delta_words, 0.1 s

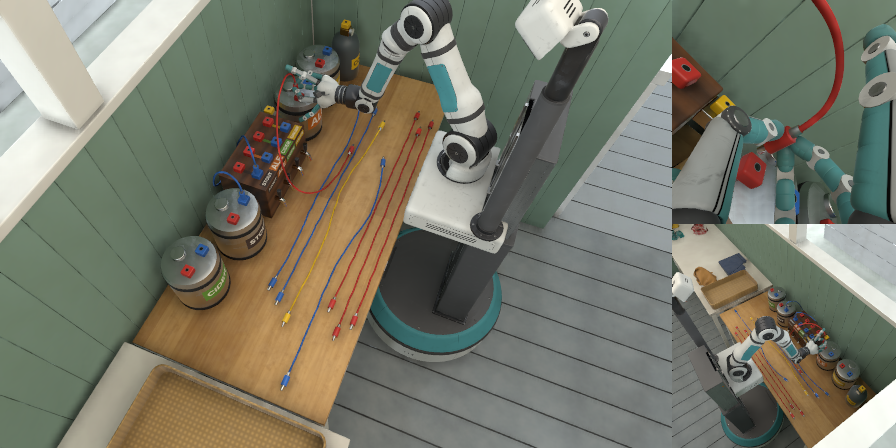R -134 1138 1219, -92 12 36, 37 3 93, 13, tips 0 -14 142, 100 -32 140, 7 13 143, -7 13 142, -110 -36 130. Base. Camera 1395, 0 86 51, 100 0 0

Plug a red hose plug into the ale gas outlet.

R right 0 close 12t500525480i500500500m488477483r511481484l499500499 B500500500
